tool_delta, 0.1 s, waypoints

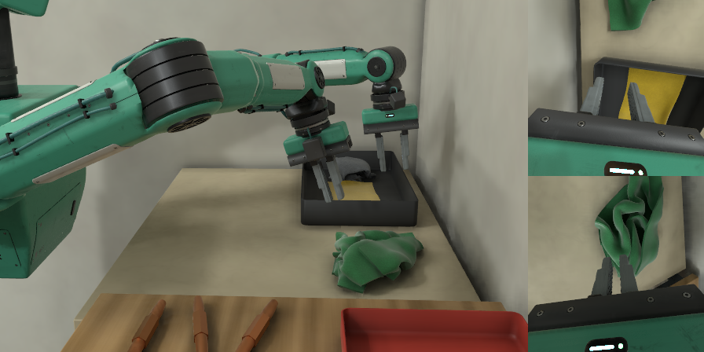R 122 355 1094, 30 95 -8, 92 -32 -25, 11. L 270 354 1287, 12 99 -8, -98 13 14, 35. Base. Camera 1290, 0 28 96, 100 1 0

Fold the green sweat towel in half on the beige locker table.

R464500508502499503500 L552479523499500498502 B500500499
